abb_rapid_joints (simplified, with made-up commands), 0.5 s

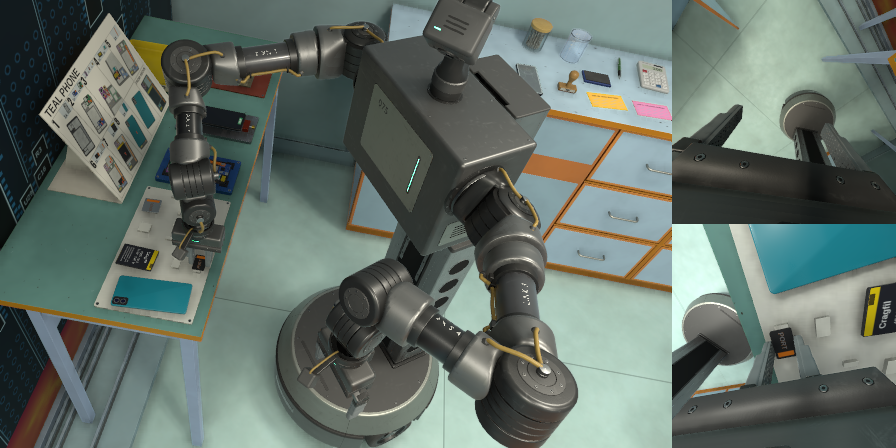R joints 87 17 -116 96 -64 -6 -68, 495 -141 824, 0 0 -100, 84 -55 0, 29. L joints 114 53 -106 131 -84 13 166, 408 335 1039, 0 0 -100, 0 -100 0, 110. Torso joints 763. Base. Camera 738 650 2011, -39 -50 -77, -88 46 15
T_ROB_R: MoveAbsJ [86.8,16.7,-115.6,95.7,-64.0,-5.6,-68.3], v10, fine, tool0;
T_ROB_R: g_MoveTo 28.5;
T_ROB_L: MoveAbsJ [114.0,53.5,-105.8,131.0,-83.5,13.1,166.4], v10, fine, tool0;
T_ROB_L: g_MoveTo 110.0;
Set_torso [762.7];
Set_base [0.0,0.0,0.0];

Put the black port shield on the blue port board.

T_ROB_R: MoveAbsJ [88.7,20.6,-115.1,101.9,-65.2,-6.3,-66.5], v60, fine, tool0;
T_ROB_R: g_MoveTo 23.0;
T_ROB_L: MoveAbsJ [114.0,53.4,-105.8,131.1,-83.5,13.1,166.6], v10, fine, tool0;
